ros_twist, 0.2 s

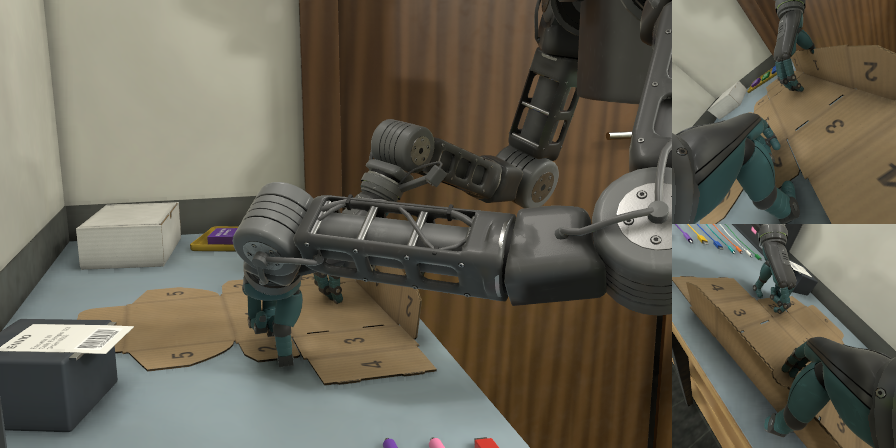R 403 -6 20, -6 -4 -100, 82 57 -7, 68, tips 15 5 124, 21 89 125, 4 89 125, -12 89 122. L 493 201 1, 3 -10 -99, -26 96 -10, 32, tips 15 -14 108, 16 -80 109, 6 -44 74, -10 -40 66. Base. Camera 366 1053 349, 6 -97 -21, -100 -6 -2

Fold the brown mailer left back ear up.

right_twist: {linear: {x: 0.000, y: 0.000, z: 0.000}, angular: {x: 0.00, y: 0.00, z: 0.00}}
right_gripper: {position: 0.072}
right_thumb: {thumb_x: 0.000, thumb_y: 0.000, thumb_z: 0.000}
right_index: {index_x: 0.000, index_y: 0.000, index_z: 0.000}
right_middle: {middle_x: -0.008, middle_y: 0.000, middle_z: 0.001}
right_ring: {ring_x: 0.000, ring_y: 0.000, ring_z: 0.000}
left_twist: {linear: {x: 0.001, y: 0.010, z: 0.045}, angular: {x: 0.01, y: -0.01, z: 0.09}}
left_gripper: {position: 0.035}
left_thumb: {thumb_x: 0.002, thumb_y: -0.009, thumb_z: -0.001}
left_index: {index_x: 0.000, index_y: 0.000, index_z: 0.000}
left_middle: {middle_x: 0.000, middle_y: 0.000, middle_z: 0.000}
left_ring: {ring_x: 0.000, ring_y: 0.000, ring_z: 0.000}
cmd_vel: {linear: {x: 0.000, y: 0.000}, angular: {z: 0.00}}
